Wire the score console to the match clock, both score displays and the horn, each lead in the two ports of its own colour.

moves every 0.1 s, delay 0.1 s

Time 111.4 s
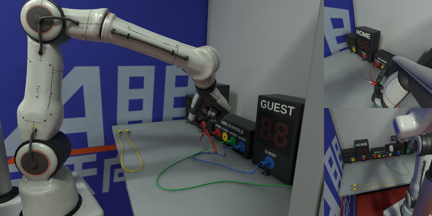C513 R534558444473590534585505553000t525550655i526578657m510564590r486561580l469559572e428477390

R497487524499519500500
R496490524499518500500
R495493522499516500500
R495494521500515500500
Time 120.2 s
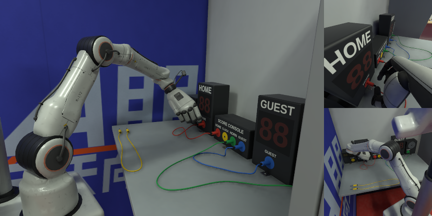C513 R541573507542585533541514410012t523542654i525590657m509562598r486561584l468559576e442491430

R451479484497474500500m500500504r500497505
R446485484497473500500i500499499r500498505l501500503
R442492485497473500500r500500503l501500502
R439498486497474500500m500500501r500500503
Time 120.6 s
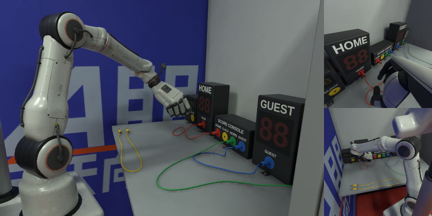C513 R522564501530586542569511428012t524543654i525591657m509562604r486557590l469555583e426479407

R439503488497475499500
R439507490497476499500
R440511491497476500500
R441516495497476500500
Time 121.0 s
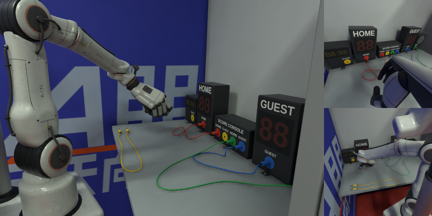C513 R492565496513588547593505464011t524543654i525590656m509561605r486557594l470555585e414476384

R442520499498475499500
R449525505498475499500
R460528511499477500500
R472528514499480500500
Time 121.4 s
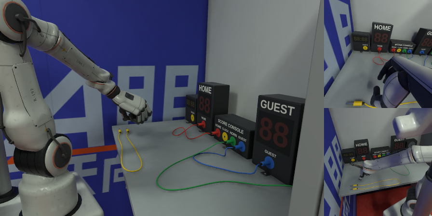C513 R469572495501589546600501495011t524543654i525590656m509561605r486557594l470555585e411478370

R485521513499486500500
R495512509500492501500
hold
hold
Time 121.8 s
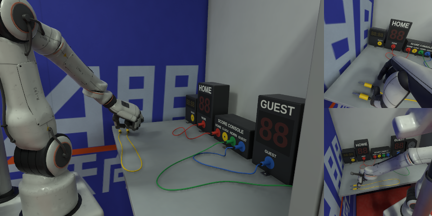C513 R458583501491590543598500522011t524543654i525590656m509561605r486557594l470555585e412478374

R501499500
hold
R500503505
R500508514
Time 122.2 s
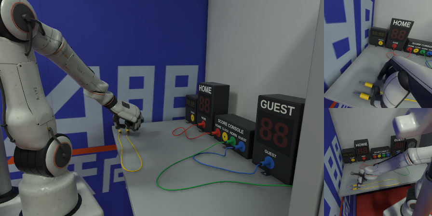C513 R458583501490590543598500522011t524543654i525590656m509561605r486557594l470555585e412478374

R500512517500501499500
R499512514
R502509508501502500500
R508503504501505500500
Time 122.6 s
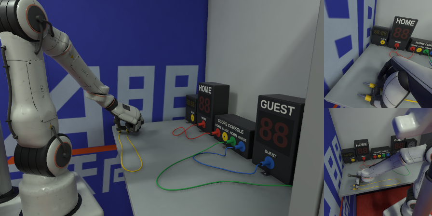C513 R457587507491590543598500521011t524543654i525590656m509561605r486557594l470555585e415476384

R513500502501507500500
R514501502500508500500
R515502502500507500500
R514502502500506499500
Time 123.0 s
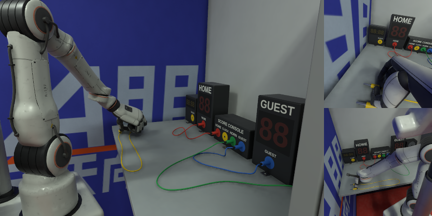C513 R462589509494590544599500512011t524543654i525590656m509561605r486557594l470555585e416476389

R511503500500505499500
R507504500500504500500
R504503500
R502501499
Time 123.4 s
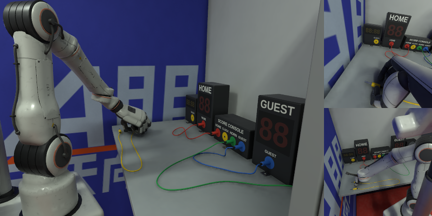C513 R467591510498590544600500505011t525543654i525590656m509561605r486557594l470555585e417476393

hold
hold
R500500499
Ri499500500
hold
R501501500t499499501i499500501
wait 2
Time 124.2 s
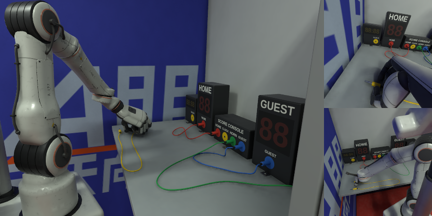C513 R467591510498590544600500504011t525543654i525590656m509561605r486557594l470555585e417476394

hold
R500500499500502500500t500505500i501495500
R500499499500503500500
R500500499i501495500
R500501499t500503500i500495500
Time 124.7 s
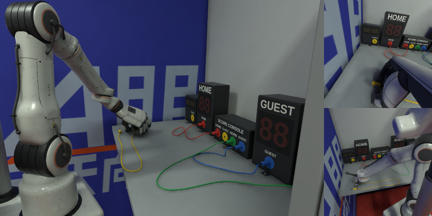C513 R468591510499590544600500502005t524547655i526585657m509561605r486557594l470555585e417477394

R500501499i500495500
Rt500503500i501495500
Rt500503500i501495500
Rt500500499i500499499
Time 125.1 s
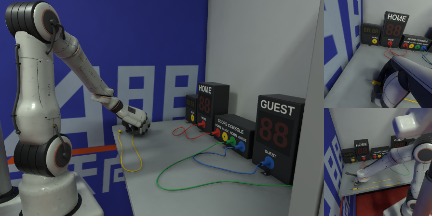C513 R467591510499590544600500502000t525549655i526580657m509561605r486557594l470555585e417476394

Rt500503498i500497497m500500497r500501497l500500498
Rt500506497i501495496m500499495r500500496l501500496
R500498499r500500496l501501496
R500496499t500504499i501496499m500500495r500500496l501501496
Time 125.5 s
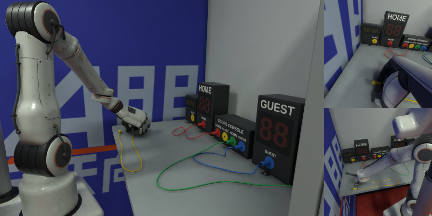C513 R467591510499590544600500502000t525550653i526579656m509561602r486557590l470555582e417477394

R500493500t500501500i500498500m500500495r500500496l501501496
R501490500501501500500m500500496r500501496
R501482500500505501500i500498499m500500496r500501496l500501497
R502473500500511503500t500503499i500496498m500501497r499501497
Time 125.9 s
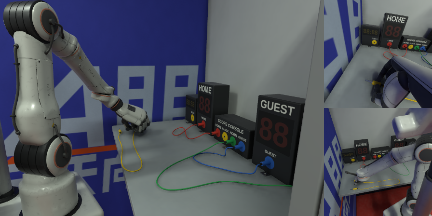C513 R468589510500589545600500501000t525550654i526580657m509561596r486557586l470557578e416476393

R505462503500517505500t500504499r499501498l500501498
R510457506500522506500t501505499m500502498r499502498l500501498
R516458512501525507500t501505498i501495498m500501497r500502497l500501498
R523465516502527508500t501506498i501494498m500501497l500501498
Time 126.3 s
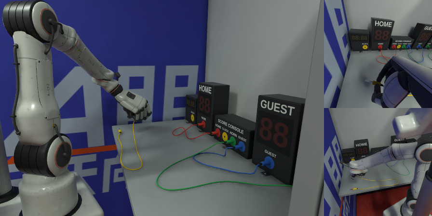C513 R471572512506589545596508473000t524550654i526579656m509563593r486559582l469558574e416476392

R531479519502526508500i501493497r500502498
R538492522503527507500t501507497m500501498
R542507523504527506500r499501499l500500499
R543518523505526506500t501508497i501492496
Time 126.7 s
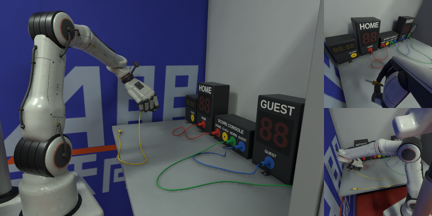C513 R483564519512589544580518442000t525550654i526579657m509563590r486561580l469559573e421479409

R544524521506525505500
R544527520506525504500
R544526518506524503500
R543523517506523502500
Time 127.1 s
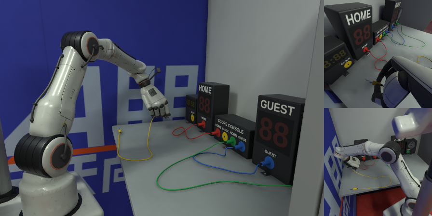C513 R504575530523587544546530416000t525551654i526579657m509564589r485561580l468559572e432489431

R536517513506519501500
R528511509505514501500
R518504505503507500500
R510500502
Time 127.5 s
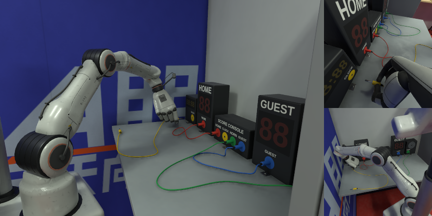C513 R520583535532585542522537410000t525551654i526579657m509564589r485561580l468559572e442502445

R504498500
Rt501505498i501495498
R500498499501500500500t501503499i501497499m500500501
Rm500500502r500500501l501500501
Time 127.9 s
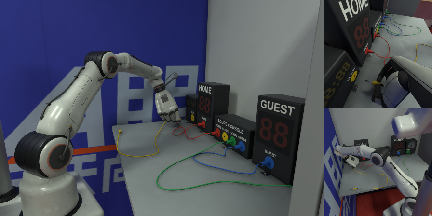C513 R521583536532585542522537410000t525551654i526579657m509564589r485561580l468559572e444504447

Rm500499502l501499502
Ri500496498m500499502r500499502
hold
hold
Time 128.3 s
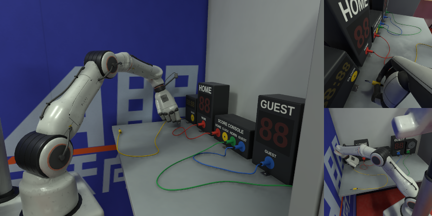C513 R521582536532584543522538410000t525550655i526579657m509563591r485560582l469558574e444504446

R499498498
hold
hold
hold
R509499501501500498500
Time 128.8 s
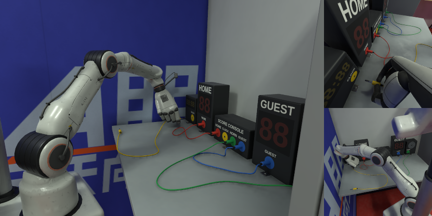C513 R521582536532584543522538410000t525550655i526579657m509563592r485560582l469558574e444504446

R518499502501499497500
R521500503
R518499504501500500500
R513498503
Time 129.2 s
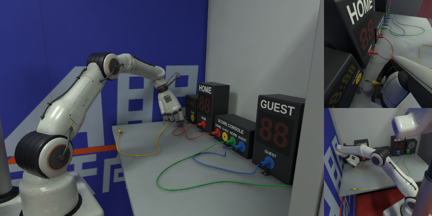C513 R527582537534583544523538410000t525550655i526579657m509563592r485560582l469558574e446506448

R509498501t501504499m500500501
R507498501
R506499501
hold
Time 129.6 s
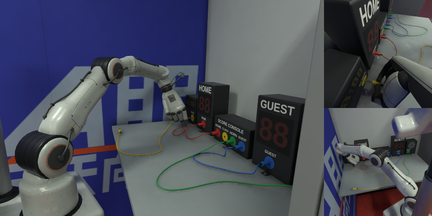C513 R532582539534583544523538410000t525550655i526579657m509563592r485560582l469558574e449510450

Rt501504498
R499499499500500499500
hold
R500499499
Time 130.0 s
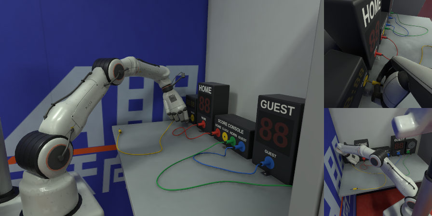C513 R533582539534583544523538410000t525550655i526579657m509563592r485560582l469558574e449510450

Rt501505498i501495497r500500501l501500501
R502499500t501509496i502491495
R504499501t502512494i503488493m500500499r500500499l501500500
R505499501501500499500m500501498r500501498l500501498
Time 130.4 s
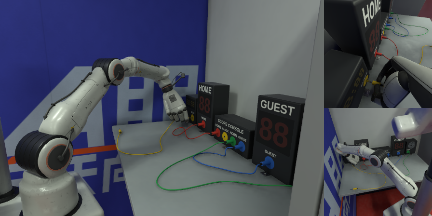C513 R533582539535583544523538410000t525551655i526579657m509563592r486560583l469558575e449511450

R504498501r500501497
R503497500t501512495m500501498
R504497500500501499500t501514494i501486492
R506498501500501498500t502517492i502483490
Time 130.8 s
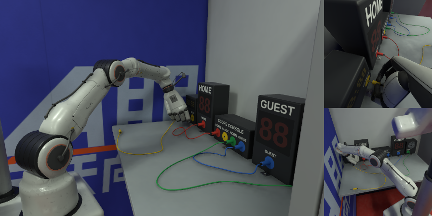C513 R535582540535582544523538411000t525551654i528578657m509564590r486561580l469559573e450512451

R507498501t503519490i503481489
R509498501501500498500t504522489i504479488l501500499
R509498501t504524488i504477486
R511497501t505525487i504476484
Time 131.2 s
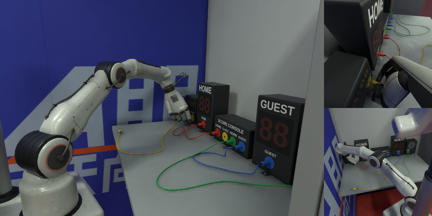C513 R537582540537582544523538410000t525552654i528579657m509564589r486561580l469559573e451514452

R513497502
R515497502t504524486
R513498502
R512497502
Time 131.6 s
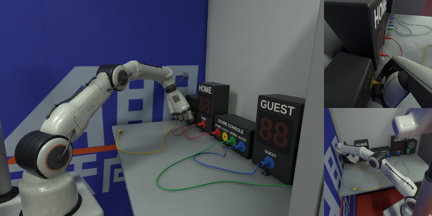C513 R540582542538581544523538410000t523552654i526579657m509564589r486561580l469559572e452517453

R513497502
R512498502
R512498501
hold
